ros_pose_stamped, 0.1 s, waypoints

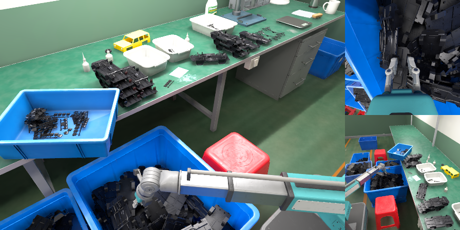R 665 -586 470, 23 -23 -95, -96 11 -26, 22. Camera 848 -135 1361, -47 -59 -66, -79 62 0
pose: {position: {x: 0.6652, y: -0.5858, z: 0.4701}, orientation: {x: -0.645, y: 0.746, z: -0.163, w: 0.012}}
gripper: {position: 0.0220}

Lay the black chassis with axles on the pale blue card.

pose: {position: {x: 0.6961, y: -0.6048, z: 0.4603}, orientation: {x: -0.663, y: 0.746, z: -0.054, w: -0.032}}
